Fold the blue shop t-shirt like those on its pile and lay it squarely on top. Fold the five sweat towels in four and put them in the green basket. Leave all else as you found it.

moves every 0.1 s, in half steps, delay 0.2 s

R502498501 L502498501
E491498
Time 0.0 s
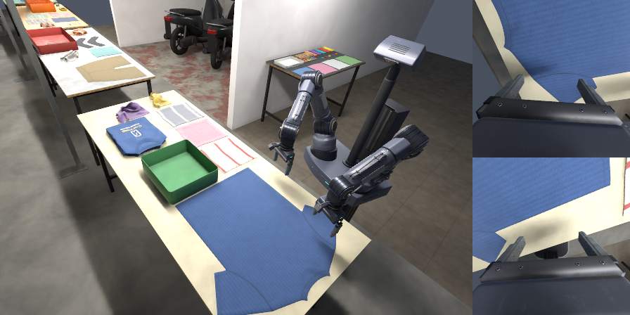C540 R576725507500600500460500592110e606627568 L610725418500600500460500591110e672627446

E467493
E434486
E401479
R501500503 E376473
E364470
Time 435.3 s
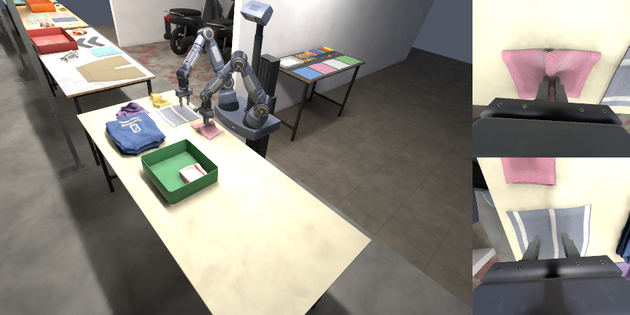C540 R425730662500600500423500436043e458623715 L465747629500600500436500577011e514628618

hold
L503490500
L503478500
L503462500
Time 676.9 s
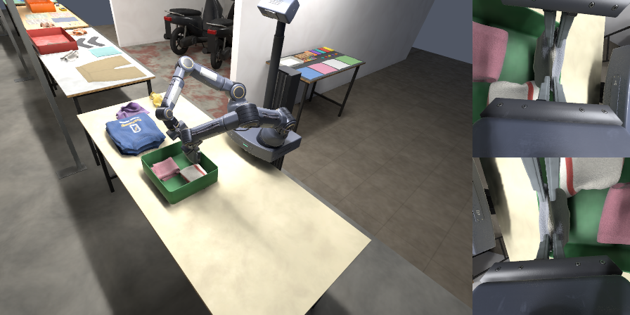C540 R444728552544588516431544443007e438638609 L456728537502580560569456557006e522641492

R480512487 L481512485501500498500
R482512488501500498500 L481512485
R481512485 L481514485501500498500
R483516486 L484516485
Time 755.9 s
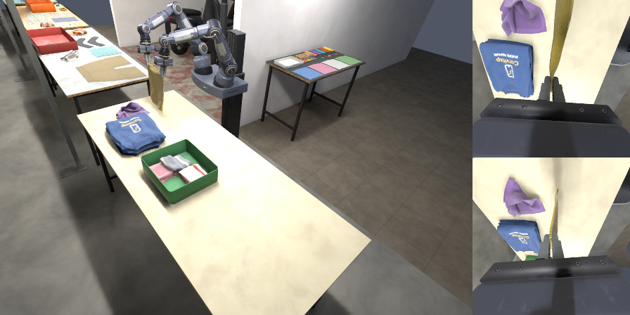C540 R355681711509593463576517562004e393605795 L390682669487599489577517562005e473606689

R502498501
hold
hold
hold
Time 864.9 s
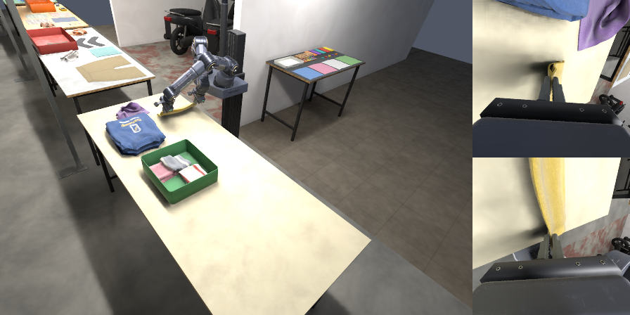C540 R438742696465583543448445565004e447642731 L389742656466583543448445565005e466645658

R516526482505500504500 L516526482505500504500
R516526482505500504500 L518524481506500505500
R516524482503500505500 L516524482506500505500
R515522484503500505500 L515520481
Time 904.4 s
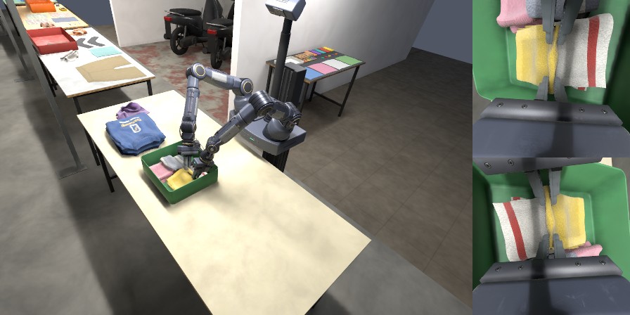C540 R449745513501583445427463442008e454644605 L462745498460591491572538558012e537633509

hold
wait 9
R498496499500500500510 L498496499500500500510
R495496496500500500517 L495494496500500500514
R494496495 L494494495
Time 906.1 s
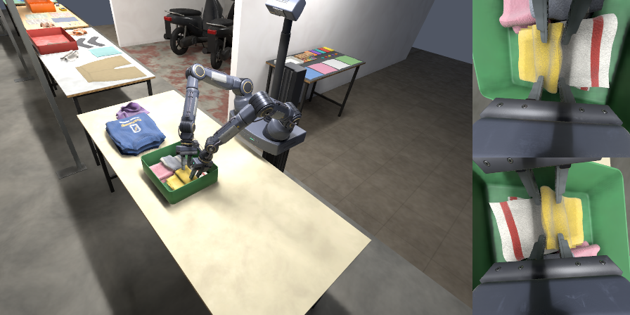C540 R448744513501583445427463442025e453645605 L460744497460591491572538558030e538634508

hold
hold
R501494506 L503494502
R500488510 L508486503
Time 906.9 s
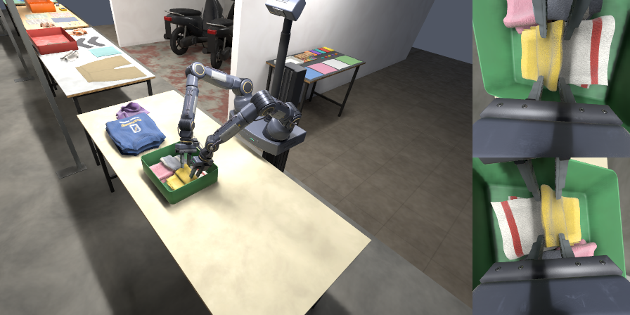C540 R447741514501583445427462442029e453643607 L461740497460591491572538558030e539632508

R509464517515502494500 L519466508512502491500
R511462519521502493500 L521464506516502490500
R514462518522502492500 L521462506519502489500
R511464519522502492500 L519462508517502491500
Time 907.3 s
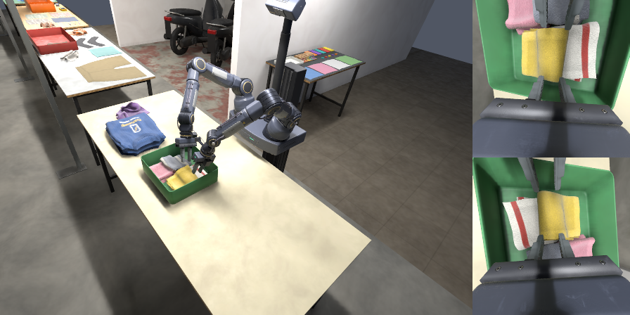C540 R448733519503588452426470440029e454638611 L465733498464593497574530559030e546629506

R511464519521502493500 L518462509517502491500
R512462517521502493500 L518462509516502490500
R512462517521502493500 L521462506516500490500
R513462516518502494500 L521462506516500490500
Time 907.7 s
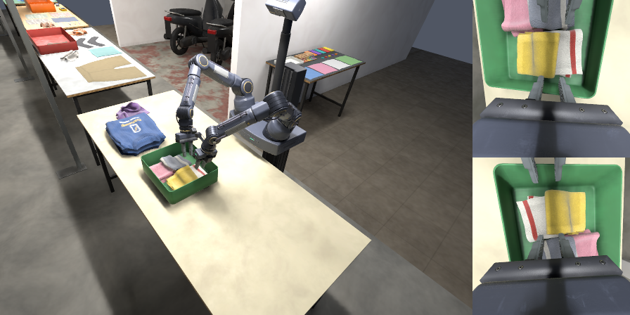C540 R450726522507594466424483438029e457633610 L469725500471595510577517562030e552629502

R512464514517502495500 L518464506515502491500
R513464513515502494500 L517466508512502491500
R509474512512502494500 L513474506511500493500
R507482508508502496500 L509482505
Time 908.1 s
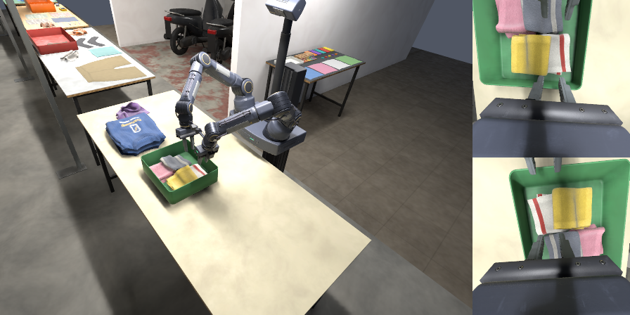C540 R452719525511597477422494437029e461630608 L472718501477595519578506562030e555628500

L504490501
R503496502 L503494502501500498500
hold
L500500503
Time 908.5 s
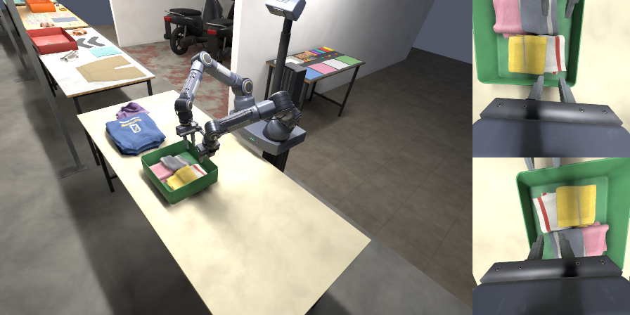C540 R454715526513598483421500438029e462629607 L474714501480595524578501562030e557628500

hold
B500497500
B499491500
B497485500
B496479500
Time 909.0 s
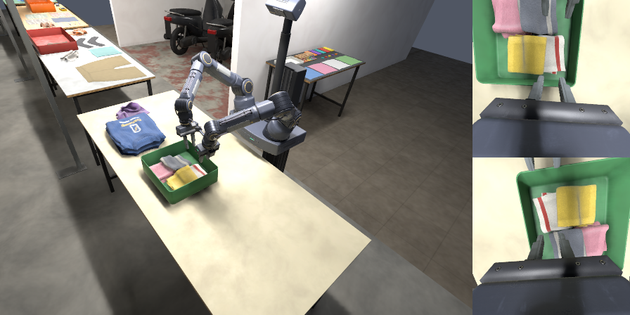C540 R454715526513598483421500438029e462629608 L474714501481595525578500562030e556628500

B496472500
B495466500
B494461499
B493456499
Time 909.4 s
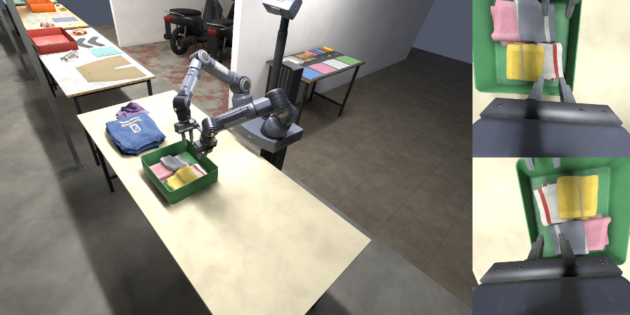C540 R450715534513598484421500438029e457629615 L470714509481595525578500562030e552628508

B492452499
B491446500
B491443500
B491439499
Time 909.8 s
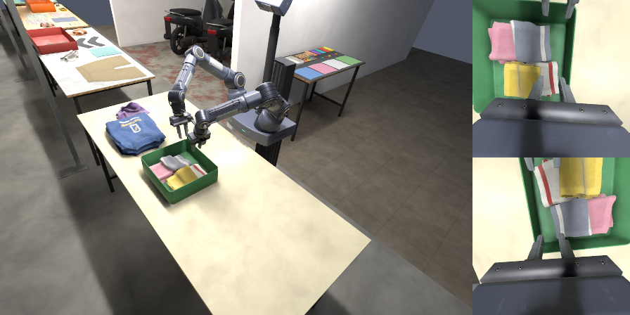C540 R440715550513598484421500438029e448629632 L460714525481595525578500562030e542628524

B490436499
B490433499
B489429499
R499498504 B488427499
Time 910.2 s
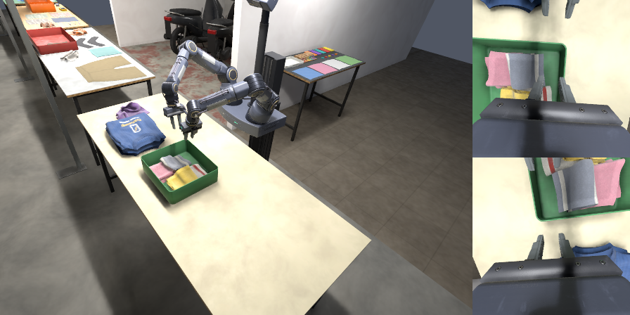C540 R427715573513598483421500438029e435629654 L447714548481595525578500562030e529628547

B488427500
B489428500
B489427499
B488427499
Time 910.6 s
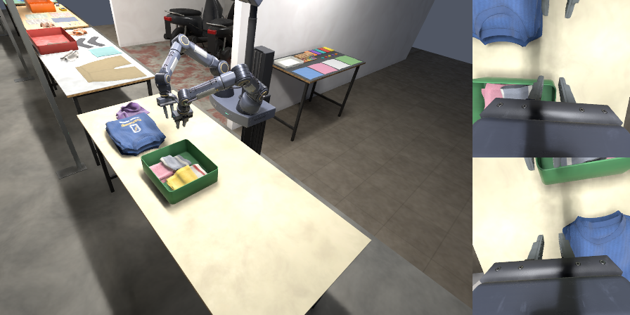C540 R413715597513598483421500439029e420629682 L433714572481595525578500562030e514628574

B488427499
B489428499
B490431499
B490433500
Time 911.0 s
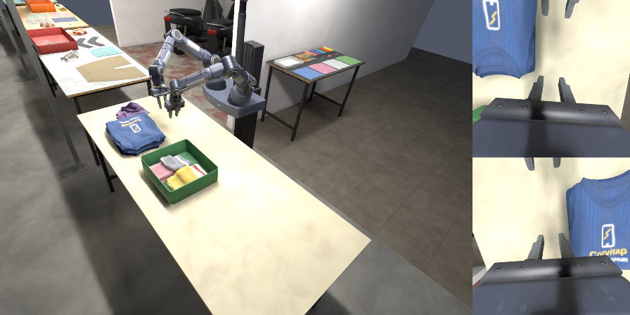C540 R395715629513598483421500439029e404629710 L415714603481595525579500562030e498628602

B490437500
B490439499
B491443499
B492448499
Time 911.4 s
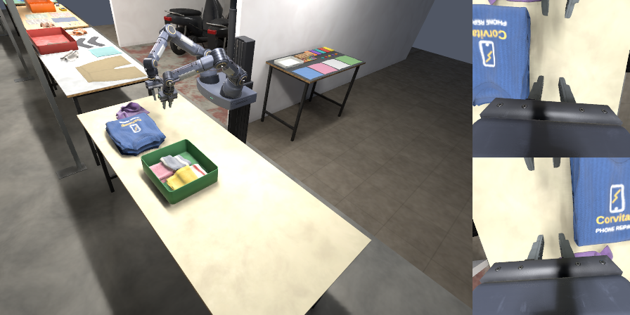C540 R381715654513598483421500439029e390629735 L401714629481595525579500562030e483628627

B493453500
B493458500
B494464500
B495469499
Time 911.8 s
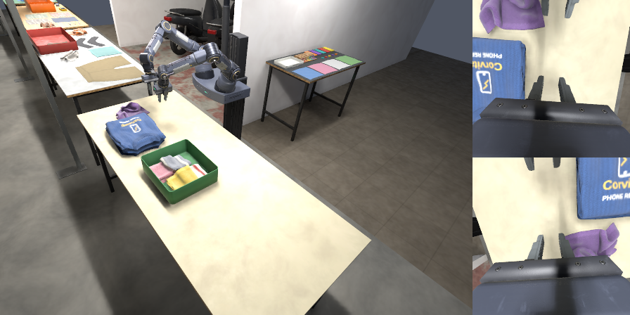C540 R369715674513598483421500439029e379629756 L389714649481595525579500561030e472628647

B496475499
B497481500
B498487500
B499493500
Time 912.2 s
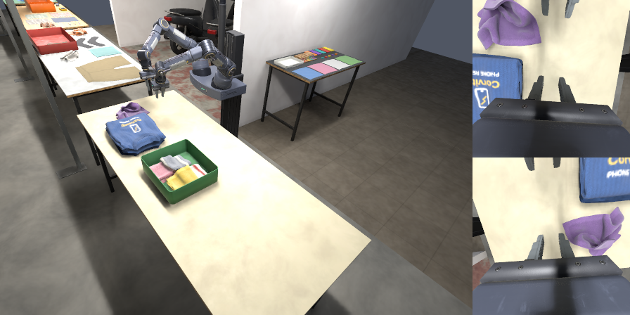C540 R363715686513598483421500439029e372629768 L383714660481595525579500561030e465628659

hold
hold
hold
hold
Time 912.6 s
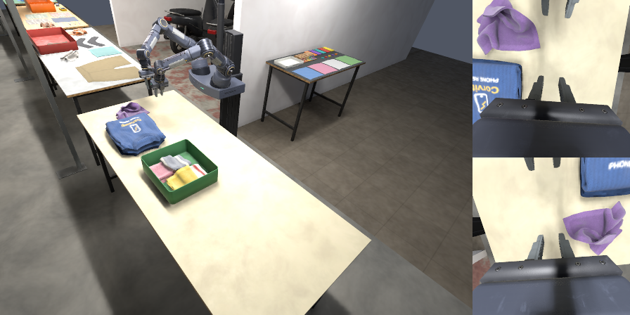C540 R361715690513598483421500439029e370629771 L381714665481595525579500561030e463628662

hold
R497498500500496503500
R493498500499492504500 L500500500
R484500498498486509500 L498500499497498500500
R475500496500482513503 L498502499497496500503
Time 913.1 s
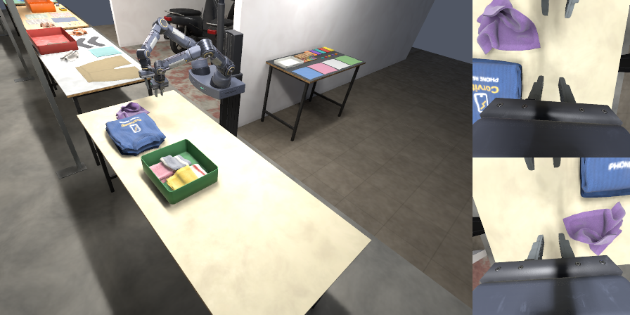C540 R360715690512598484421500438029e370629771 L381714665481595525579500561030e463628662

R469500494499476517500 L498502499497494500500
R468500493500472520500 L498504496497494500504
R466498492500470520500 L498502496497496500500
R466498492500470520500 L498502496497496500500
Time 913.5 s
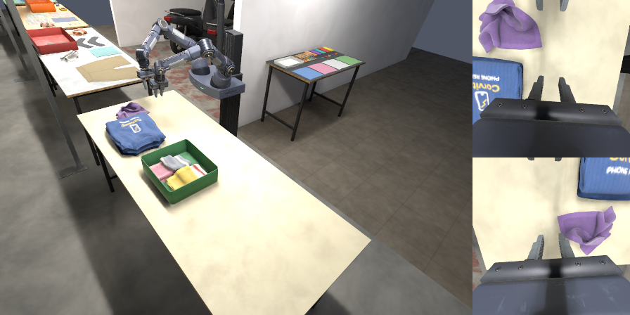C540 R356715689506599484431493428029e370630769 L380715664480595523577501563030e463628663

R466500492500470520500 L498504496497494500500
R466502492500472520500 L500504497
R469502491500472520500 L500504497499496502500
R470500490500472520503 L498504496497494500504
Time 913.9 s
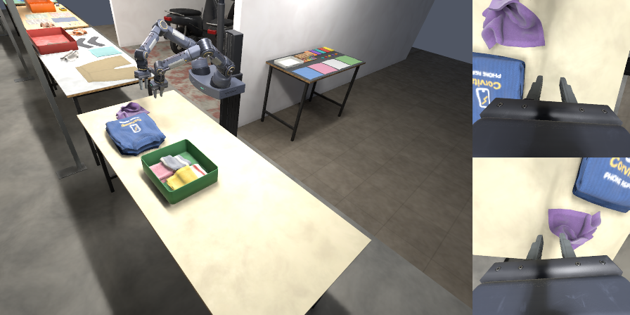C540 R348715686495599485450484415032e370631767 L379716663479596520575502566034e462628663

R471500488498470519500 L497504498497494500500
R471502488499470517500 L498502499497496500505
R470504487503470520500 L500504497497496500500
R469506484504472521504 L500504497497494500500
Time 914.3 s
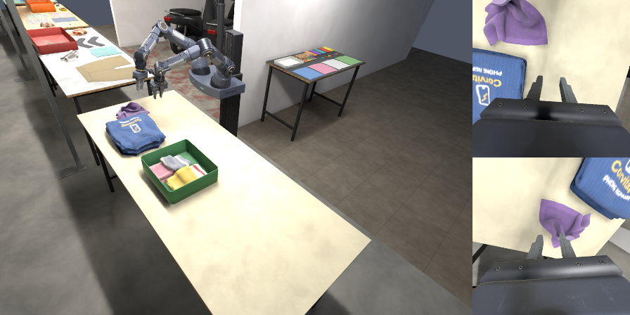C540 R341716684485597482471478407032e370632766 L379717662478596518572503569034e462628663

R471510485507474520500 L498504499498494499500
R471514485508472519500 L498504499498496499500
R469518484508472519500 L500506497497496500500
R469524484508472519500 L500506497497494500503
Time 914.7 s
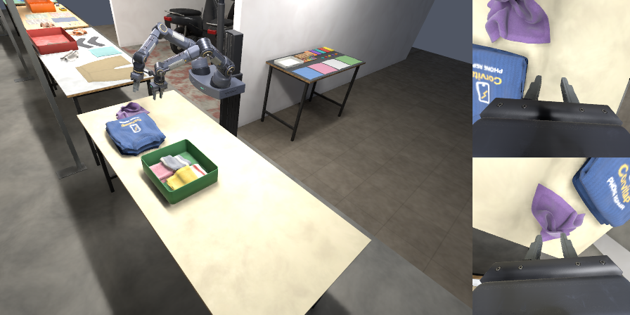C540 R335718680475595481495479402036e370635763 L378718661478596516570504571039e461627664

R471528485508472519500 L500504497497494500500
R473528487508472519500 L498504499499494502500
R472534484510472520500 L500506500499496502500
R473534482508472519500 L500506500498496499500
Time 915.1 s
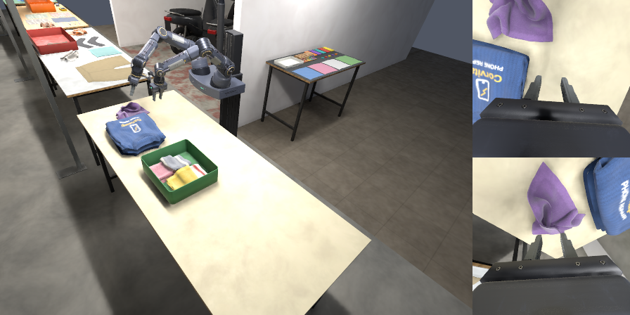C540 R328723676467592481518486403036e370641758 L378720660478597513567505574042e460627664

R475538483507472520500 L501506498498494499500
R475536486505474519500 L500506500497494500500
R481528488506480515500 L500504500
R488518493504486511500 L500502500498498499500
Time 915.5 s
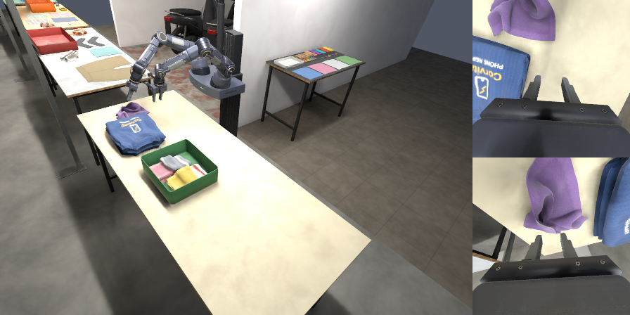C540 R322731672458588479540497408036e370648753 L378721659477597512564506576042e459628665

R495508496501492506500
R500504500
R502500501500500500500
hold
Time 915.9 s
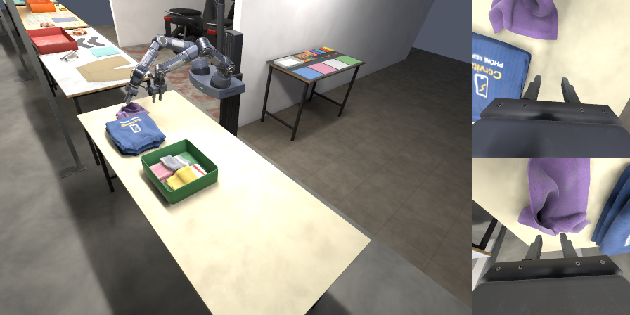C540 R319735670453585477550503413036e370652751 L377722659477597510563507578042e459628665

hold
R500502503501502506503
R499506502501504511505
R496512499504506518500
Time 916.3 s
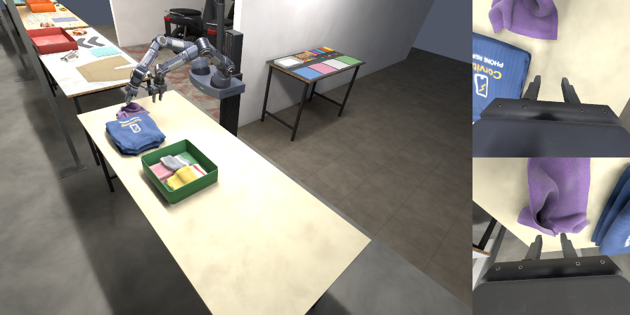C540 R319736670453585476550504413036e371652751 L377722659477597510563507578042e459628665

R491516498506506525500
R491520496506506525500
R490518497504506521500
R487518497
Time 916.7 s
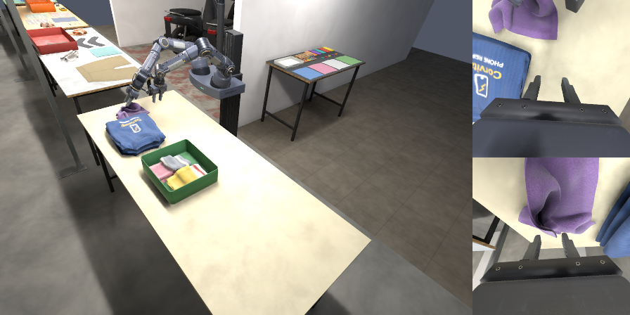C540 R318738670442579481546512412041e375653746 L377722659477597510563507578042e459628665

R486520499499500504503
R482518501
R483514499
R488508499500500500500
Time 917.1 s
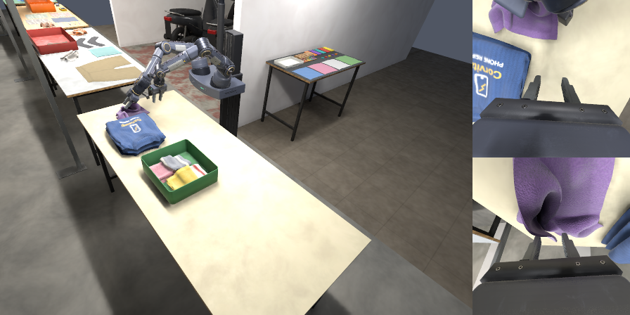C540 R315742668435574484542518411041e378659741 L377722659477597510563507578042e459628665

R493506500
hold
R500500503
hold
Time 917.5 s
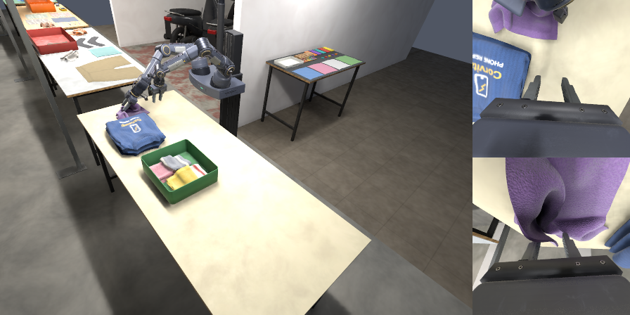C540 R312745668434574483542518411044e377663741 L377722659477597510563507578042e459627665

hold
hold
hold
R500498503500500500493
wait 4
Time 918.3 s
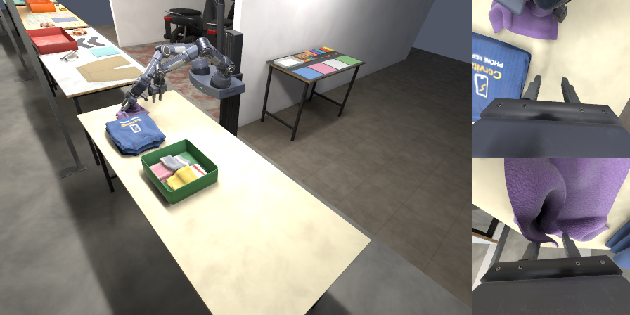C540 R311746668434574483542518411039e377664741 L377722659477597510563507578042e459628665

hold
R503498502500500500493
hold
hold
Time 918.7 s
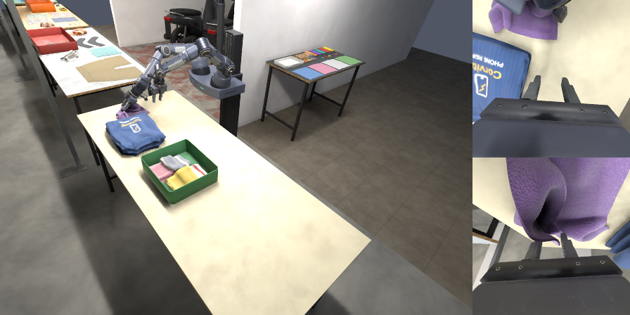C540 R311746668434574483542518411032e377664741 L377722659477597510563507578042e459628665

hold
R500498503500500500494
hold
hold
hold
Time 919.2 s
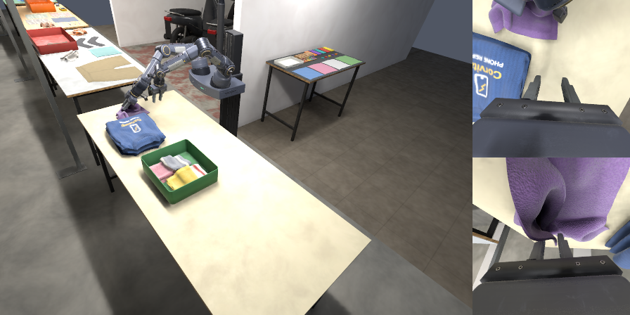C540 R311746668434574484542518411024e377664741 L377722659477597510563507578042e459628665

R502498501499500502494
hold
R502498504500500500500
R502498504
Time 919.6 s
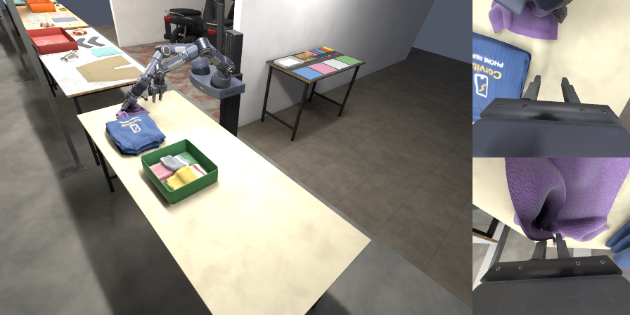C540 R311746668434573483542518411018e377664740 L377722659477597510563507578042e459628665

R500498503500500500494
hold
hold
hold
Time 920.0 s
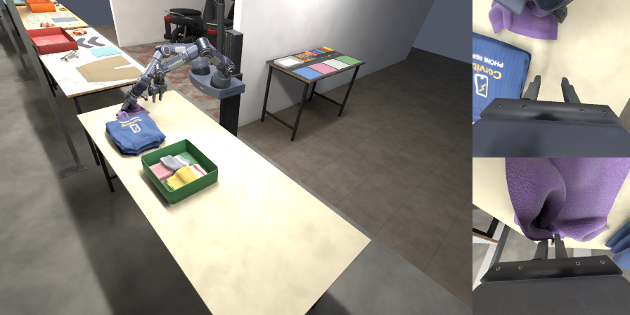C540 R311746668434573484542518411013e377664740 L377722659477597510563507578042e459628665

R502498501500500500496
hold
hold
hold
R502498504498500499495
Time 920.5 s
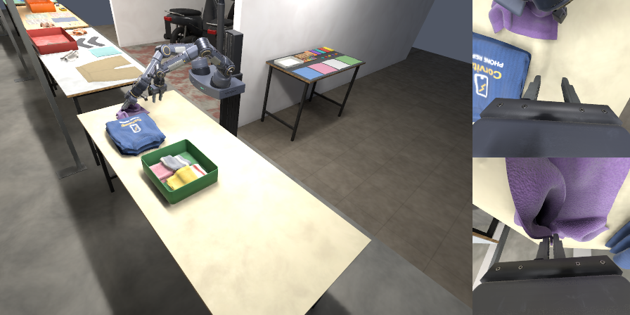C540 R311746668434574484542518411007e377664740 L377722659477597510563507578042e459628665

hold
hold
hold
hold
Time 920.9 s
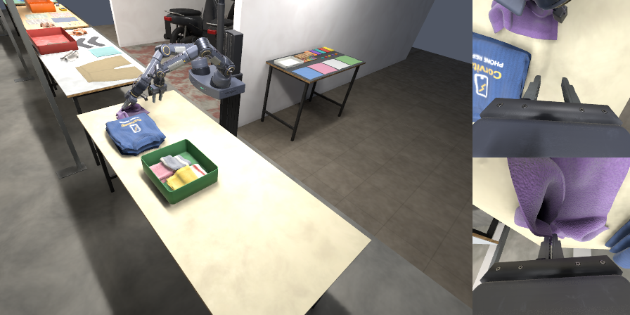C540 R311746668435574483542517411003e377663741 L377722659477597510563507578042e459628665

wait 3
R502492504498500499500 L496500505
R500488507498502496500 L492504507
R500480513494502491500 L486508512
R499474517493502487500 L481510515
R500468523491502483500 L475516519498500499500
R501466528491504483500e468470546 L474520518497500498500
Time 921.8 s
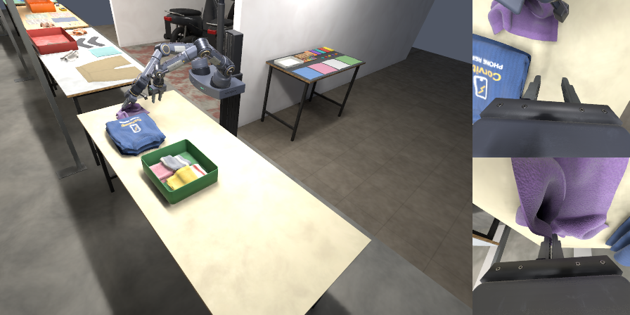C540 R311744669437576482542514411003e376661742 L376723660477597510563506578042e457629665

R499464532491506483500e469472544 L471522518
R499468534493510482500 L473522519498500499500
R500470536497516485500 L473522519498500499500
R498472539500520487500 L473524519497498498500
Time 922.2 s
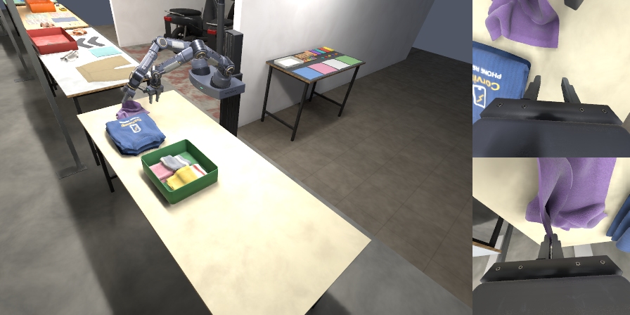C540 R311737674446582479541503409003e370653751 L370728663479597509563507578042e450632667

R497472540503520490500 L474524518
R499474544503522490500 L473524519498500499500
R500478546503522490500 L474522521
R499482547504524488500 L474524521498500499500
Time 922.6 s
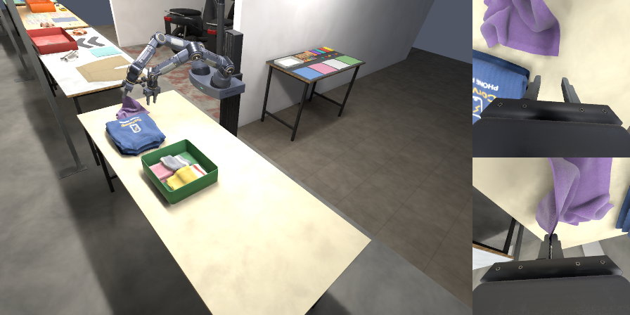C540 R310731682452586485529499404003e368648757 L364733667480598507562507578042e443636670

R500486546504526488500 L475524519
R504490544501528488500 L475524519498500499500
R507494543500530490500 L477524517
R508496542500530490500 L475524519498500499500
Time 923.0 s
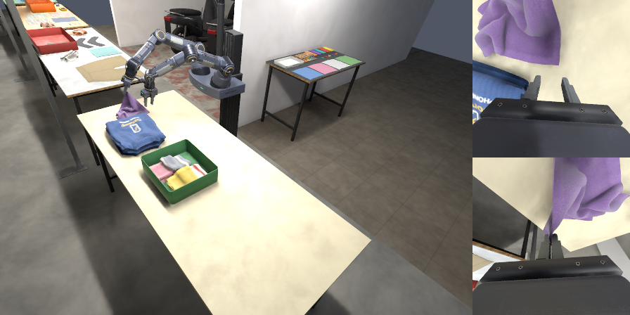C540 R310728691458590495512500401003e367645760 L358738671481598507563507578042e437642673

R507496533500524490500 L482520514
R505496524500516493500 L489512511
L495504506
hold
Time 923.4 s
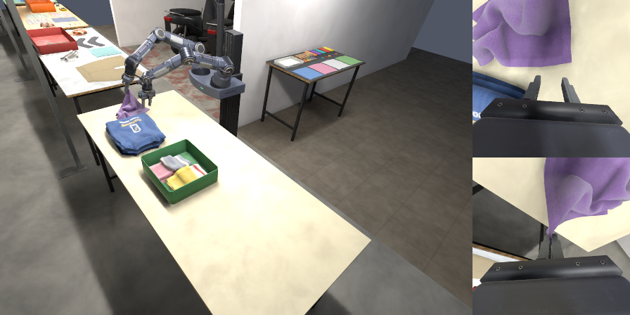C540 R311727699464593503492500400003e366643763 L353744674482598506563506578042e431647676

hold
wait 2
L501502506499498502500
L499504512500494503500
L494508521502490504500
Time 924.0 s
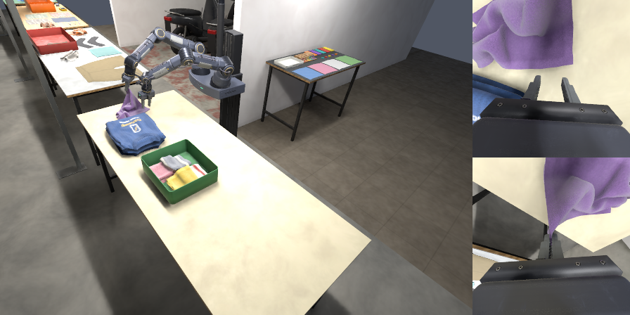C540 R311727701466594504488500401003e366643763 L352744675482598506563507578042e430648676

L493512530502486504500
L489514537502484504500
L489514537504484505500
L491514531504486505500
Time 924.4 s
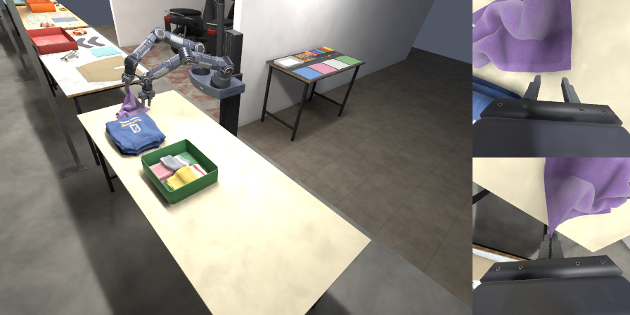C540 R311727701466594504488500401003e366643763 L350747679480598505557507582042e429648678

L494512528504488505500
L495504516
L500500507500498500500
hold
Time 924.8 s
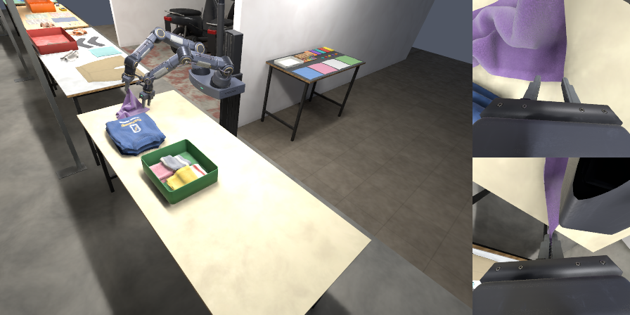C540 R311727701466594504488500401003e366643763 L348750685476597505548507588042e427648682

hold
L503498500
hold
L503498500
L503498500
hold
L503498500
hold
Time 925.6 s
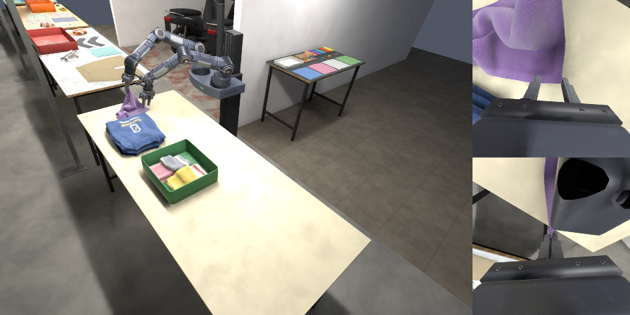C540 R311727701466594504488500401003e366643763 L348750686476597505547507588042e426648682

hold
L502502504
L502508507
L501512508
L501512508
L501514508
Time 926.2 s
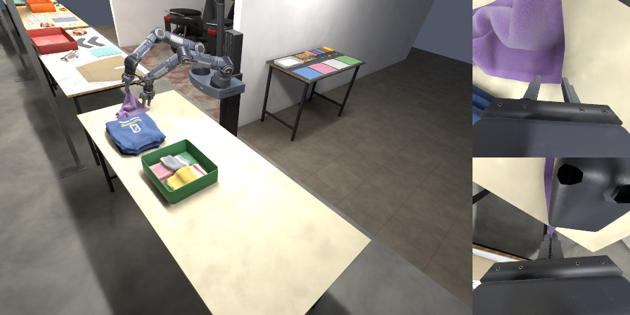C540 R311727701466594504488500401003e366643763 L348751686476597505547507588042e426648682

L500516507
L499516504
L499514502
L498512499
